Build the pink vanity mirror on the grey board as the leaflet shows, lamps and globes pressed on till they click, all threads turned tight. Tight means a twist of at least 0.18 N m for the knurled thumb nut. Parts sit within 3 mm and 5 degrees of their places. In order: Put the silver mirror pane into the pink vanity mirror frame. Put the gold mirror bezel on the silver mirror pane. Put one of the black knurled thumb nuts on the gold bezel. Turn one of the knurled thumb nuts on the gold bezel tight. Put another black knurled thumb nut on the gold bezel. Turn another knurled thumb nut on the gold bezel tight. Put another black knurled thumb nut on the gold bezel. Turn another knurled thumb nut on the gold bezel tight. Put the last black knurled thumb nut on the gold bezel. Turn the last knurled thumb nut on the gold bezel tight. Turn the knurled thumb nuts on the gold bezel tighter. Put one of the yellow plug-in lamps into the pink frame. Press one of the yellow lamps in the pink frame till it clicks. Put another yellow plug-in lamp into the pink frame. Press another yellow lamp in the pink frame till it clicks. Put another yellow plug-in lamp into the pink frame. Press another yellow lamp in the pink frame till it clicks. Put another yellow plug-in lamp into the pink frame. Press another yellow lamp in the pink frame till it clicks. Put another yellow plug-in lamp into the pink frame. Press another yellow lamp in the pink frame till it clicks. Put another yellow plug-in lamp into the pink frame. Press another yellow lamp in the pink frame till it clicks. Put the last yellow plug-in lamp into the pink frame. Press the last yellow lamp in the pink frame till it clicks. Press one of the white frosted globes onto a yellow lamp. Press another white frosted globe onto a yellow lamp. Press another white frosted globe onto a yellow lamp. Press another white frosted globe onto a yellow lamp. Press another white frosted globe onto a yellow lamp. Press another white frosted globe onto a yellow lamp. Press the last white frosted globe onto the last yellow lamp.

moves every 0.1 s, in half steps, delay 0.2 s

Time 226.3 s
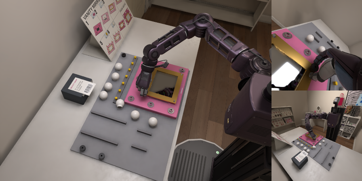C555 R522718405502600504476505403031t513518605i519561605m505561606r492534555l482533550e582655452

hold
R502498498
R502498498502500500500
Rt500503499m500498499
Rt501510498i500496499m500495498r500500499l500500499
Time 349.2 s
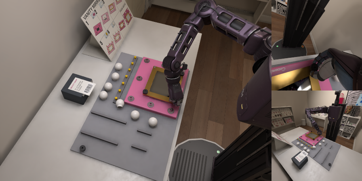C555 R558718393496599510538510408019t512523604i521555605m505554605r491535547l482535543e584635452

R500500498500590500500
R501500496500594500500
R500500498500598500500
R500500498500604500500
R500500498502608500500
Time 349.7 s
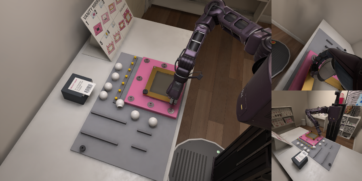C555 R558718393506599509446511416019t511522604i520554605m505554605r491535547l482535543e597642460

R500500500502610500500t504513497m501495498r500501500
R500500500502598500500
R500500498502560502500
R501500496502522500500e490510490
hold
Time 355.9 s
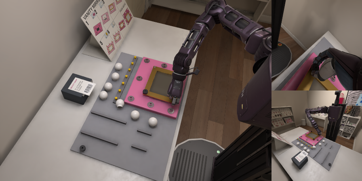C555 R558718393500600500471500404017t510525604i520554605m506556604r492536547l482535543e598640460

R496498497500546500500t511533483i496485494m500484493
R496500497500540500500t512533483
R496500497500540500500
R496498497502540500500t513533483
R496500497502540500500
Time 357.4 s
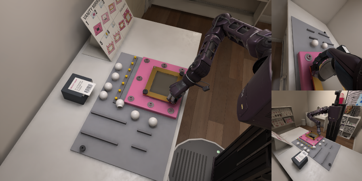C555 R558718392499600499409499458017t508525604i520553605m504556605r492536547l482535543e611658460

R498500498
hold
Rt517535481i497484493m499484492
R498498498500498500500t512524490i498489496m499489495
R498498498500486500500t503506499i499497499m500497499
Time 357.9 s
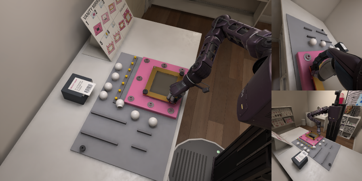C555 R558718393500600500406500465017t509525604i520553605m506556605r492536547l482535543e611659459

R498498498502472500500t499499500i500501500m500502500
R498500500502466500500t500497500i500504500m500504500
R500500500500466498500t500493499i500507500m500507500r500500501l500500501
R500500500500472498500t502492500i500509500m500507500r500500503l500499503
R498494500500480500500t502494500i500506500m500502500r500499503
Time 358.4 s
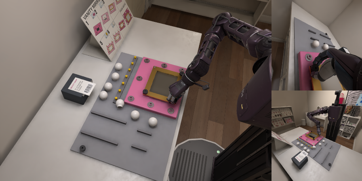C555 R558718393499600500414499450022t509522604i520555605m506558605r492536547l482535543e611656460

R500478498t503498500i500502500r500498505l501498504e495476505
R500464498t502501500r500499503l500500503
R500458498r500500503
R500462498r500500503l500500501
R500478498r500500502l500500501
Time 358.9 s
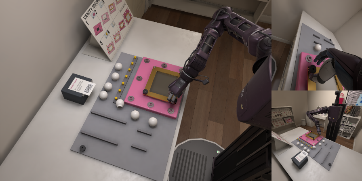C555 R558714393500600500422500437034t512515604i520562605m505562605r492534552l482533547e610650462

Rr500499502l501499502
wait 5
R498500498
hold
hold
hold
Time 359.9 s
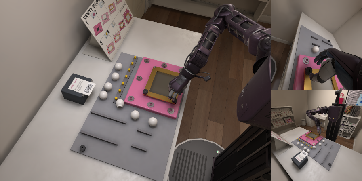C555 R558709393500600500422500437033t513516604i520562605m505562605r492533555l482533550e610648463

B501502505
B502507518
B503514534
B505520548
B506525559
B506528566
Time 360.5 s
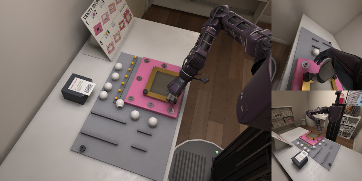C555 R554709387500600500425499433033t513516604i520562605m505562605r492533555l482533550e602648459

B506529570
B506529569
B506527564
B505523555
B504517542
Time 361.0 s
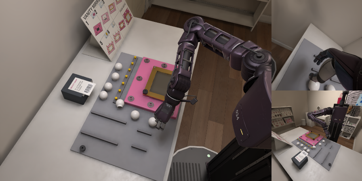C555 R539709353500600500444500417033t513516604i520562605m505562605r492533555l482533550e569648435

B503511527
B501504511
hold
hold
hold
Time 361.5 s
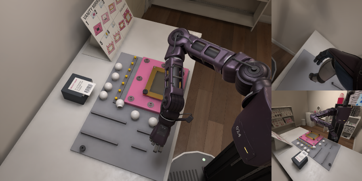C555 R535709332500600500456500410033t513516604i520562605m505562605r492533555l482533550e553648418

hold
hold
hold
hold
R478502500500508500500i500501500m500501500
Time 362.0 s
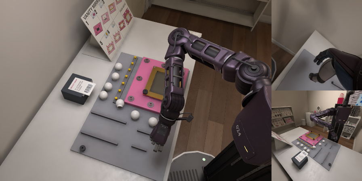C555 R535709333500600500455500411033t513516604i520562605m505562605r492533555l482533550e553648418

R449504499500516500500
R419508497500524500500
R398508499500532500500
R390510500500536500500
R390508500502536502500
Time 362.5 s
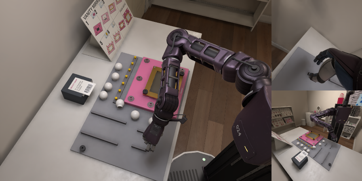C555 R526710333500600500447500416034t513516604i520563605m505563605r492533555l482533550e551648416

R388510502502536502500e465504461
R386510501500536502500
R388510500500534502500
R390508500502534502500
R388508500502536502500
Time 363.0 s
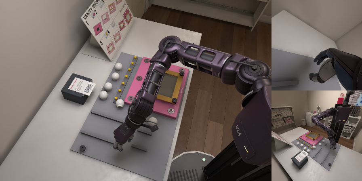C555 R496713334501600500422500437034t513516604i520563605m505563605r492533555l482533550e542650407

R388510500502536502500e464506432
R390510500500536502500
R396508501500534502500
R414506500502528502500
R439504501502520502500
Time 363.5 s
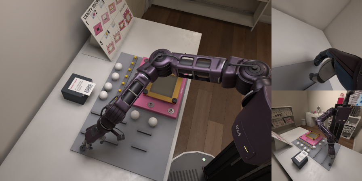C555 R466715334501600499407501464034t513516604i520563605m505563605r492533555l482533550e532652389

R467500500502512502500
hold
hold
hold
R502500498
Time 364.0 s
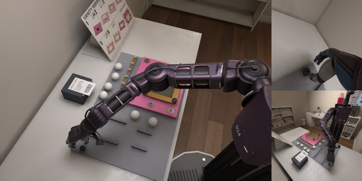C555 R452717335501600500402501480034t513516604i520563605m505563605r492533555l482533550e528654376

hold
R503506496
R505520497
R507532497
R507540497
